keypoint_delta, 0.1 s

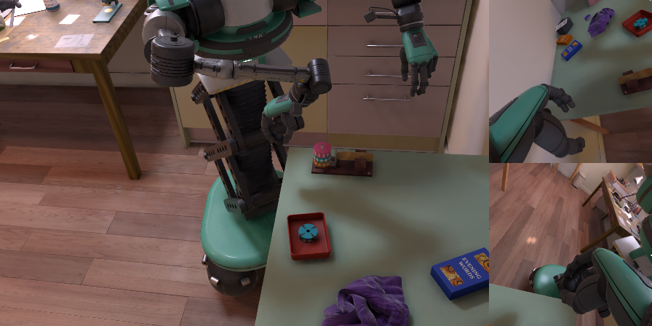R 1 861 1039, 0 100 0, -90 1 43, 18, tips 15 31 124, 24 64 124, 6 63 124, -11 43 56, -22 42 51. L 352 813 1158, 1 100 0, -19 0 98, 54, tips 15 -12 124, 24 -81 126, 7 -81 125, -10 -40 66, -22 -39 60. Base. Camera 993, -7 67 74, 99 10 0

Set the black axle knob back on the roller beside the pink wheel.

R548502510491501509515501490t502520493i498490497m500491496r500500500l501499501 L500501499499499505501499496t500501500i500500500m500501500r500500500l500500500 B500500500
